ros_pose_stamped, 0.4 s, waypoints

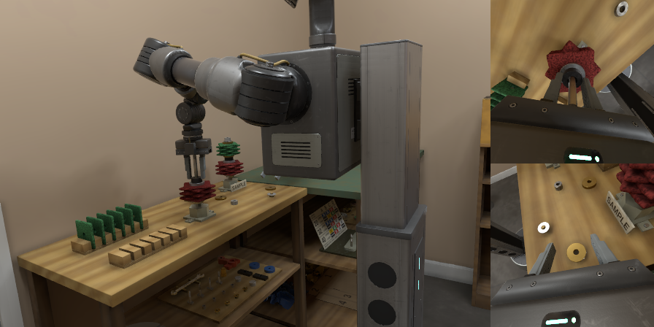R 470 -441 58, 14 75 -64, 98 -19 0, 68. L 520 -34 148, 0 0 -100, -93 -37 0, 36. Base. Camera -313 910 418, 55 -82 -19, -84 -55 -6
right_pose: {position: {x: 0.4696, y: -0.4409, z: 0.0584}, orientation: {x: -0.699, y: -0.577, z: -0.326, w: 0.269}}
right_gripper: {position: 0.0678}
left_pose: {position: {x: 0.5199, y: -0.0340, z: 0.1478}, orientation: {x: -0.828, y: 0.560, z: -0.001, w: 0.001}}
left_gripper: {position: 0.0364}
base: {forward: 0.0000, left: 0.0000, turn_left: 0.000}

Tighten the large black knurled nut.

right_pose: {position: {x: 0.4694, y: -0.4413, z: 0.0582}, orientation: {x: -0.699, y: -0.577, z: -0.326, w: 0.270}}
left_pose: {position: {x: 0.5196, y: -0.0351, z: 0.1478}, orientation: {x: -0.477, y: 0.879, z: -0.001, w: 0.000}}
left_gripper: {position: 0.0275}
base: {forward: -0.0001, left: 0.0000, turn_left: 0.000}
